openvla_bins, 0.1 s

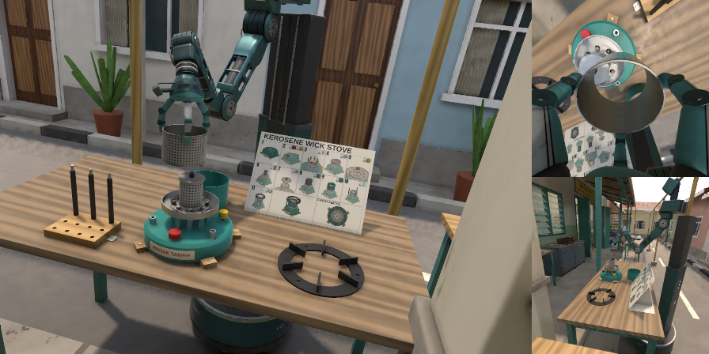R -231 -128 1020, -12 92 37, -28 -38 88, 119, tips 0 -68 153, 59 34 153, -59 34 153. Base. Camera 595, 12 -92 -36

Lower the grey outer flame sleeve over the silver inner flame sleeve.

135 129 116 128 124 126 180 128 128 128 128 128 128 128 128 128 128 128 128
